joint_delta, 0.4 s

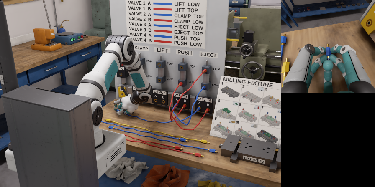R joints -6 58 85 75 49 13, 691 256 15, 16 75 -64, 46 -63 -62, 22, tips 0 -24 146, 23 -7 147, 7 8 145, 12 -17 93, -9 -3 144. Torso joints 716. Base. Camera -719 -664 799, 81 45 -38, 47 -88 -3

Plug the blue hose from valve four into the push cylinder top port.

R500481509492503513485t500500500i500500500m489491491r500500501l512507491 B500500500
